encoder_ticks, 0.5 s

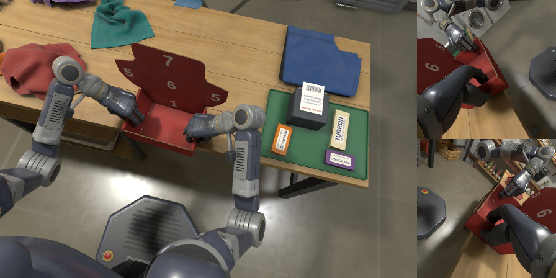R joints 44 36 -50 91 74 -102 -70, 423 -138 828, 0 11 -99, -10 99 11, 3, tips 18 39 123, 24 58 124, 6 56 123, -10 44 55, -22 42 51. L joints 24 33 -31 91 59 -106 -65, 436 98 833, 0 -4 -100, 6 100 -4, 21, tips 15 -39 123, 24 -75 125, 6 -75 125, -10 -41 60, -22 -40 54. Torso joints 517. Base. Camera 165 -201 1610, 33 3 -95, 23 -97 5
2550,2463,1478,3080,2885,886,1256,3,18,39,123,24,58,124,6,56,123,-10,44,55,-22,42,51,2321,2420,1690,3082,2724,839,1310,21,15,-39,123,24,-75,125,6,-75,125,-10,-41,60,-22,-40,54,517,0,0,2048

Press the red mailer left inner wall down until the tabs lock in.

2550,2453,1471,3064,2876,892,1242,0,20,72,105,21,42,117,5,43,116,-10,43,56,-21,41,51,2251,2480,1612,3092,2595,805,1414,20,15,-39,123,24,-74,125,6,-74,125,-10,-42,60,-21,-40,54,516,0,0,2048
